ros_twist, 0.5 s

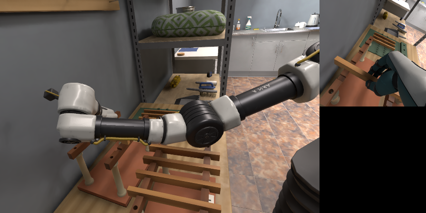R 556 -531 237, 19 -18 -96, -69 -72 0, 8, tips 16 35 125, 21 58 126, 4 57 126, -13 56 122, -27 55 109. Base. Camera 552 9 583, -35 -81 -47, -90 44 -9

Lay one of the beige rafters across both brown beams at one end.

twist: {linear: {x: -0.004, y: -0.004, z: 0.000}, angular: {x: 0.01, y: 0.00, z: 0.00}}
gripper: {position: 0.000}
thumb: {thumb_x: 0.000, thumb_y: 0.000, thumb_z: 0.000}
index: {index_x: 0.000, index_y: 0.000, index_z: 0.000}
middle: {middle_x: 0.000, middle_y: 0.000, middle_z: 0.000}
ring: {ring_x: 0.000, ring_y: 0.000, ring_z: 0.000}
little: {little_x: 0.000, little_y: 0.000, little_z: 0.000}
cmd_vel: {linear: {x: 0.027, y: 0.032}, angular: {z: 0.000}}
